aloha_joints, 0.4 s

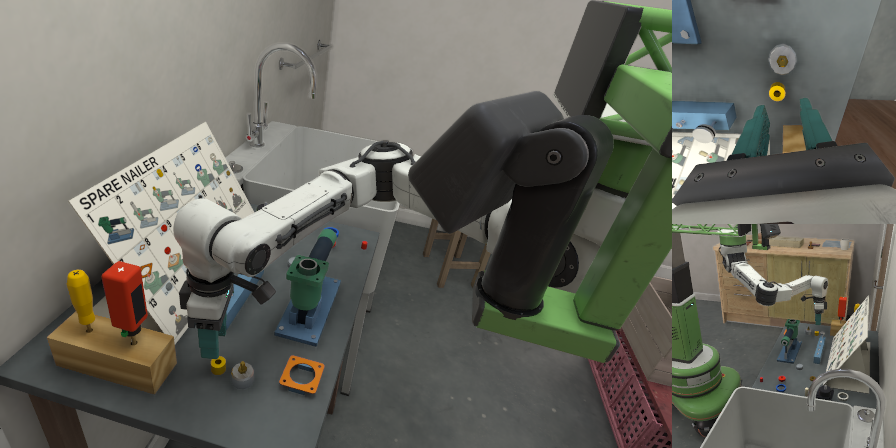R joints 48 81 -99 117 78 -87 55, 807 30 87, 0 0 -100, -27 96 0, 40. Torso joints 403. Base. Camera 523 485 657, 18 -83 -52, -95 -28 11
[0.835, 1.409, -1.723, 2.050, 1.356, -1.511, 0.966, 0.43, 0.403, 0.000, 0.000, 0.000]

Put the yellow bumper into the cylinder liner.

[0.856, 1.358, -1.783, 2.019, 1.282, -1.475, 0.932, 0.43, 0.403, 0.000, 0.000, 0.000]
